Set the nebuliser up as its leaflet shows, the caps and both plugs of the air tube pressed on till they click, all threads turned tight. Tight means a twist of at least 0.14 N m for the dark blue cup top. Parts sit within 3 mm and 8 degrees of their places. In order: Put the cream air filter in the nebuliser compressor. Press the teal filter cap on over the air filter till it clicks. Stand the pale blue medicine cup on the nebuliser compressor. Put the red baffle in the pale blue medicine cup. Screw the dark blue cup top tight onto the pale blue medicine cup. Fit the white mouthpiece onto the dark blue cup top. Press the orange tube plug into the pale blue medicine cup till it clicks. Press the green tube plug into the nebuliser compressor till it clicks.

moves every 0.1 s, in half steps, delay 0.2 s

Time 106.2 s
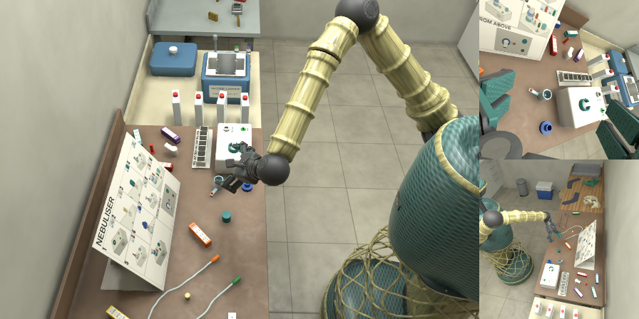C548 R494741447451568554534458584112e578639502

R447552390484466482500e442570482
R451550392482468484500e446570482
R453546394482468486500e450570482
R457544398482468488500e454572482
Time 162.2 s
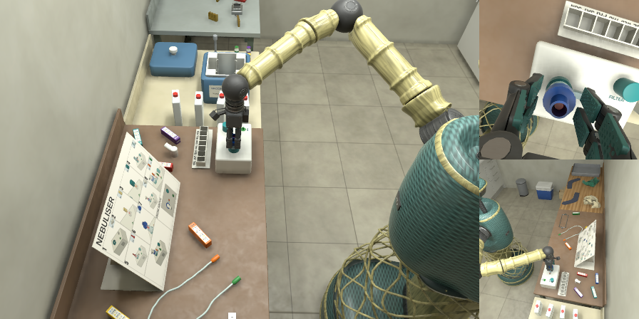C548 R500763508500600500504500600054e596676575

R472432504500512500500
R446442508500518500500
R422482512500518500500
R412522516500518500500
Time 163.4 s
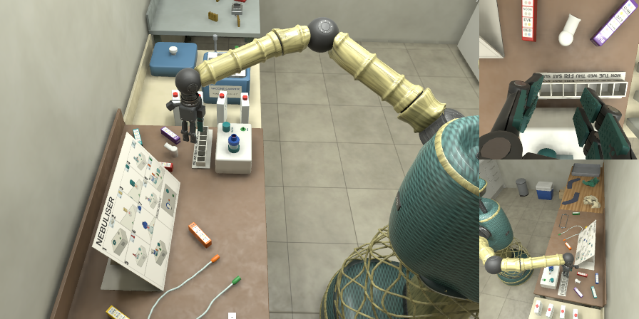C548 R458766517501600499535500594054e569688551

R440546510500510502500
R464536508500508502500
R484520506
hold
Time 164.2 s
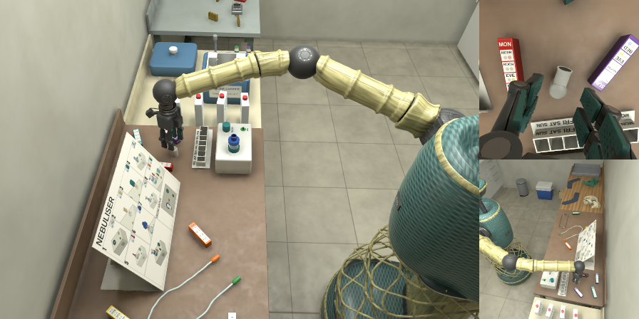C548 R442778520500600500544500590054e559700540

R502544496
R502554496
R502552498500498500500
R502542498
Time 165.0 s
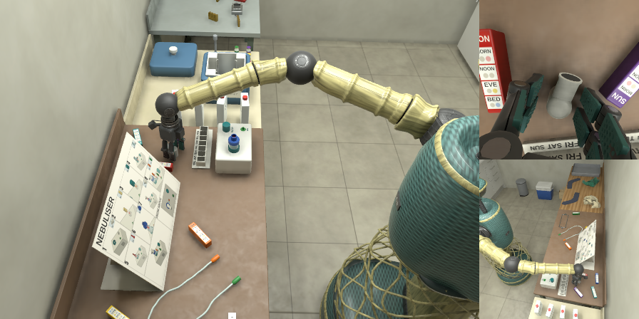C548 R442793519500600500543500590054e557707540

R500498498500500500465
hold
hold
hold
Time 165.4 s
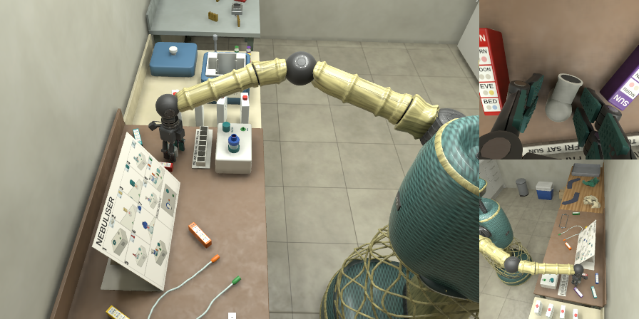C548 R442793519500600500543500590046e557707540

hold
hold
hold
R502500500500500500490
hold
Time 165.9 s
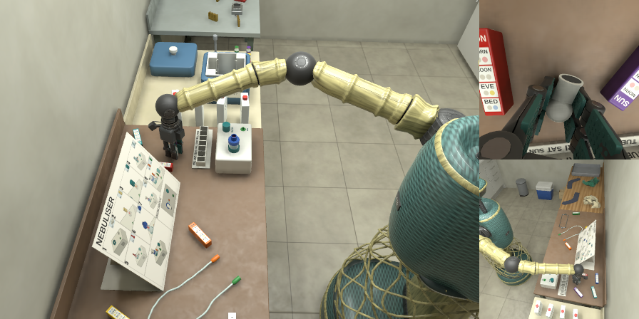C548 R442793519500600500543500590025e557707540

R500500500
hold
hold
hold
R502468500500476500500
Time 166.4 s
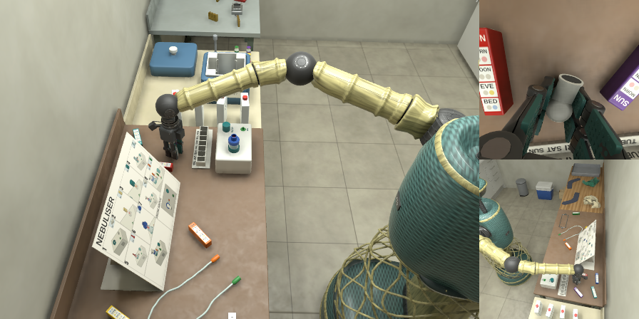C548 R442793519500600500543500590025e557707540

R504436498500450502500
R510416498500434502500
R518418496500422500500
R528428494502416500500
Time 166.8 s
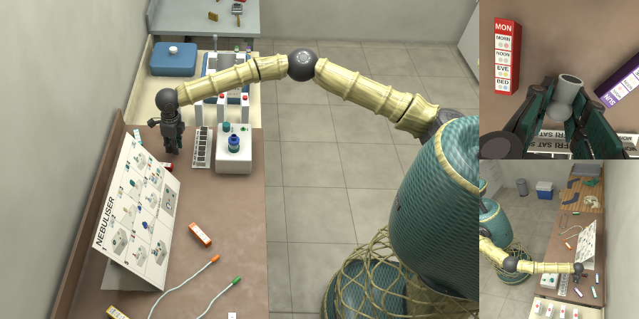C548 R443782519499600500512500599025e559702543

R538438494502416500500
R546448490500416500500
R550456490500416500500
R556464488500418498500
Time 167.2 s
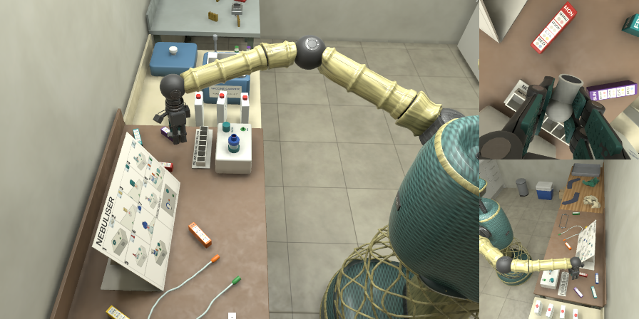C548 R451768518499600501450499587025e566694550

R560466488500418498500
R562470488500416498500
R562470488500416500500
R562472488500416500500
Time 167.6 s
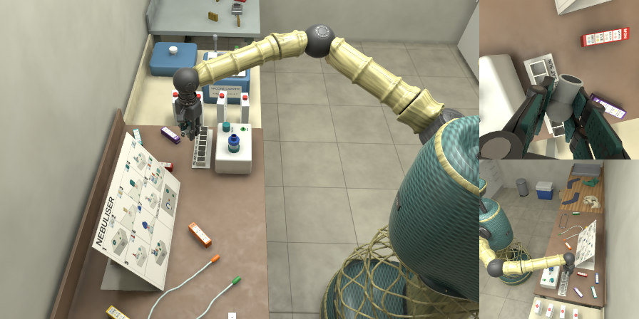C548 R463761515499600500408499540025e575690560

R562472488500416498500
R560472488500416498500
R560472488500416498500
R562472488502416498500
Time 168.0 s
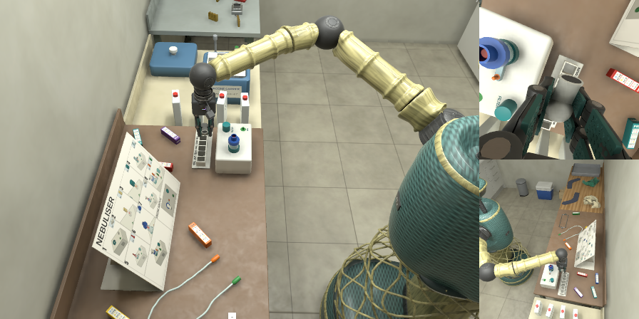C548 R477755513499600500403499477025e583688569

R562474488500416500500
R560476488500418500500
R556482490500418498500
R550492490500416498500
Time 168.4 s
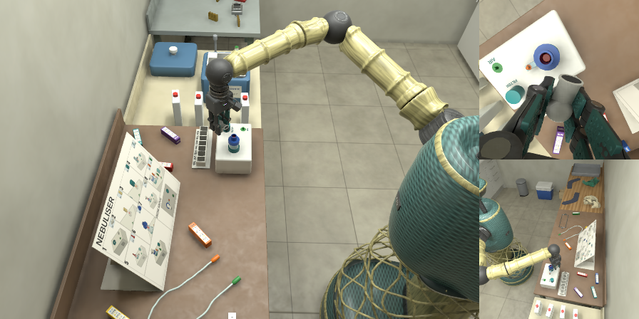C548 R490749510499600500436499423025e591687577

R544504490500420498500
R530516494500436500500
R516522498500456500500
R506516498500478498500
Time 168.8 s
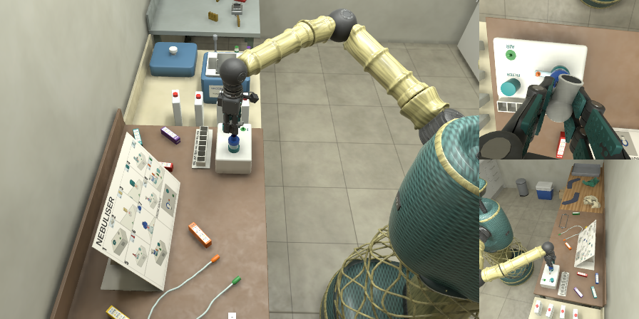C548 R500749508499600500488500401025e596690581

R502506498
hold
R500500498
hold
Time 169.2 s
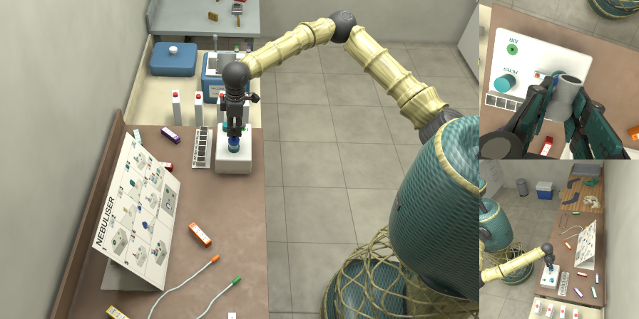C548 R501751508500600500498500400025e596691582

R500502502490498502500
R500504506480498502500
R500506512472498500500
R498506512468498500500
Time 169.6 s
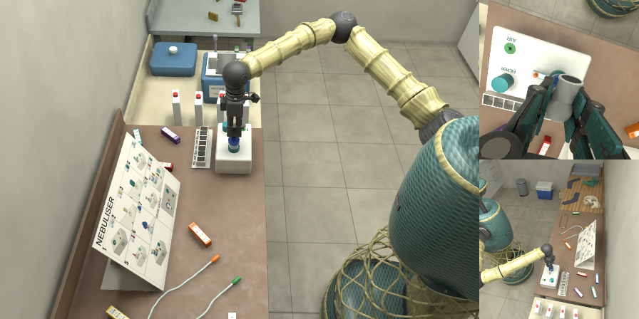C548 R501752509500600493499493400025e598693584

R498506508472500500500
R500502504480500502500
R502506502
R500508498496500500500
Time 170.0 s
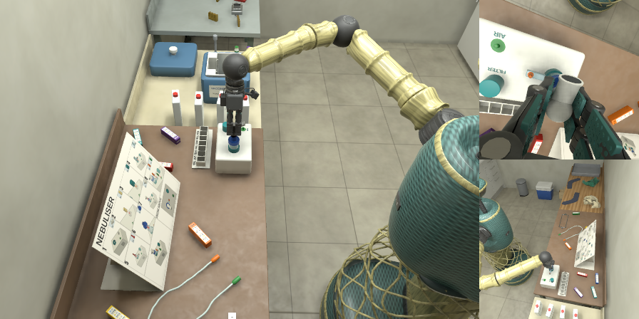C548 R500753511500596473500473404025e603700590

R500506494
R500502492
R500500490502500500500
R500500490504500500500
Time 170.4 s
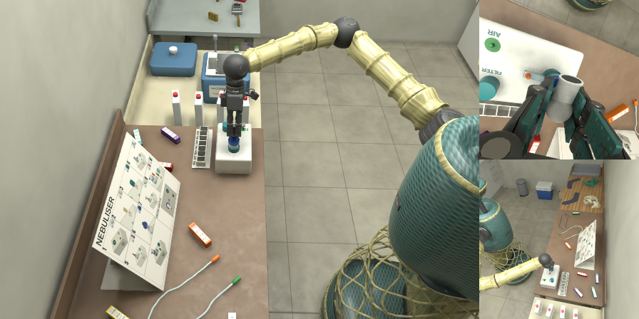C548 R500755510500596471500471404025e603701590

R500500490508500500500
R500500492512500500500
R500500494516500500500
R500502494516500500500e486490488
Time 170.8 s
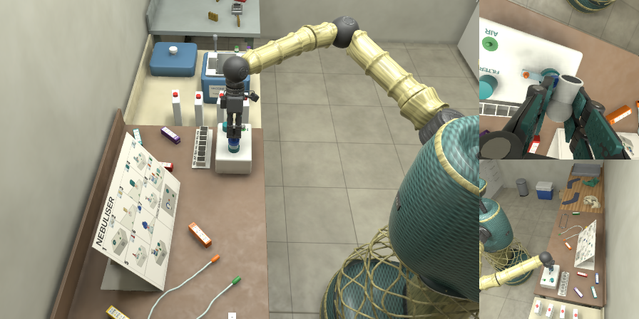C548 R500755508500597476500476403025e601699588

R502502494516500500500
R500502496516500500500
R500502496516500500500
R500502496516500500500
